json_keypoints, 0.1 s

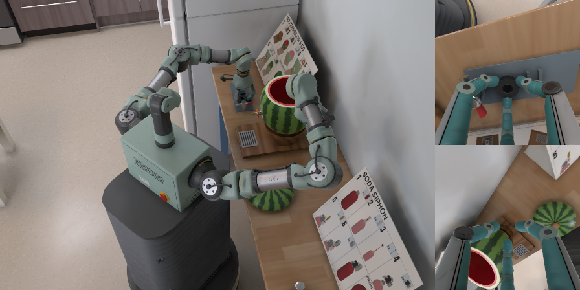R 419 -339 1110, 32 -11 -94, -80 50 -33, 33, tips 0 -25 146, 21 12 146, -21 12 146. L 614 129 818, 0 0 -100, 38 92 0, 34, tips 0 25 146, 21 -13 146, -22 -13 146. Base. Camera -599 -813 2286, 48 44 -76, 65 -76 -3
{"right": {"points": [381.1, -325.0, 1222.7, 440.8, -351.9, 1118.7, 398.2, -325.5, 1101.0], "thumb": [0.0, -24.7, 146.4], "index": [21.2, 12.1, 146.5], "middle": [-21.5, 12.4, 146.4]}, "left": {"points": [614.3, 128.9, 938.5, 624.3, 154.0, 818.4, 603.3, 103.7, 818.5], "thumb": [0.0, 24.8, 145.9], "index": [21.4, -12.7, 146.2], "middle": [-22.3, -13.3, 146.3]}, "base": [0.0, 0.0, 0.000]}

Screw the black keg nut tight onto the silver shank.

{"right": {"points": [380.7, -324.9, 1222.8, 440.5, -351.9, 1118.8, 398.0, -325.6, 1101.1], "thumb": [0.0, -24.3, 146.4], "index": [20.9, 11.7, 146.1], "middle": [-21.6, 12.3, 146.4]}, "left": {"points": [614.3, 128.8, 938.0, 621.3, 147.3, 818.0, 606.0, 110.6, 818.1], "thumb": [0.0, 13.5, 141.7], "index": [7.7, -4.9, 140.0], "middle": [-9.2, -4.8, 140.3]}, "base": [0.0, -0.1, 0.000]}
